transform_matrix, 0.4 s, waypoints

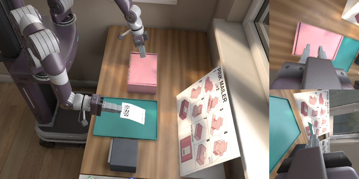R 411 -359 894, 99 -5 -15, 15 -1 99, 0. L 503 2 884, 28 -15 -95, 6 -98 17, 30. Base. Camera 472 -904 1766, 0 60 -80, 100 5 4
right matrix: 0.046 0.148 0.988 0.411 0.999 -0.006 -0.046 -0.359 -0.001 0.989 -0.148 0.894; gripper: 0.000
left matrix: 0.959 0.061 0.275 0.503 0.106 -0.983 -0.150 0.002 0.261 0.173 -0.950 0.884; gripper: 0.030
base: 0.000 0.000 0.000

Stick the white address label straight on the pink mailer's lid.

right matrix: 0.037 0.135 0.990 0.444 0.999 -0.004 -0.037 -0.239 -0.001 0.991 -0.136 0.892
left matrix: 0.893 -0.377 0.246 0.526 -0.337 -0.922 -0.188 0.007 0.297 0.086 -0.951 0.883
base: 0.000 0.000 0.001
